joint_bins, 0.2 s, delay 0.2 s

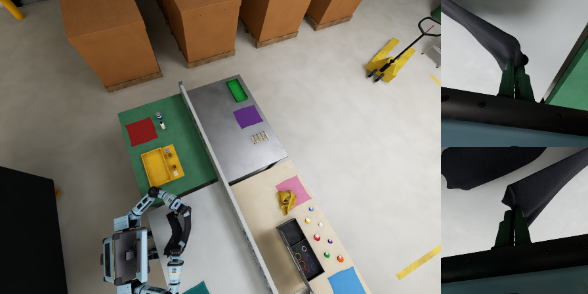R joints 149 23 -92 100 -68 93 -54, 481 -61 135, 1 1 -100, 75 66 1, 4. L joints 142 38 -87 86 -82 101 -122, 590 226 136, 7 1 -100, -17 99 0, 4. Torso joints 254. Base. Camera 789 85 1970, 13 35 -93, 97 -25 5

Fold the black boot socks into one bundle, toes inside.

126 135 128 155 127 120 141 15 124 143 129 165 132 123 157 13 128 128 128 128
